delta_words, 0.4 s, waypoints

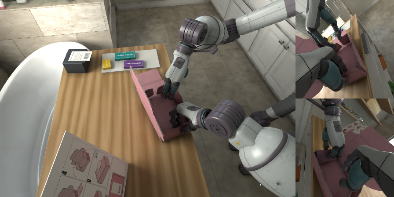R 91 603 475, -13 99 -6, -52 -12 -85, 27, tips 22 35 153, 30 82 154, 6 82 155. L 122 661 340, -19 98 -10, 52 2 -85, 14, tips 20 -42 152, 29 -75 152, 6 -79 154. Base. Camera 723, -2 81 59, 100 2 0

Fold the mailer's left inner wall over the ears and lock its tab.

R left 14 down 6 ccw 3 close 8t500506500i500496500m500495500 L down 4 near 1 tipnear 1 close 14t495475490i500514495m500509497 B500500500
